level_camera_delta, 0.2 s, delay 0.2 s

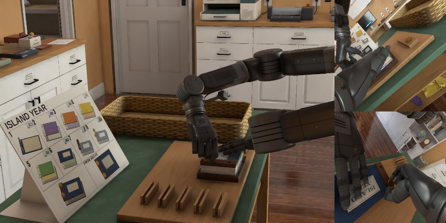R 103 597 1429, 0 100 -1, 30 -1 -95, 12, tips 17 27 107, 17 65 108, 6 43 74, -10 40 66, -21 39 59. L 239 645 1497, -25 96 14, 84 29 -46, 30, tips 55 -104 75, 26 -143 97, 5 -153 102, -18 -145 97, -40 -121 88. Base. Camera 667, -1 29 96, 100 3 0

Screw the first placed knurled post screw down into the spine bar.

R500500500500494501488t501507497i502491496m500500497r500500497l500500498 L501502500499500498497t500500500i500500500m499506507r500500500l499498497 B500500500
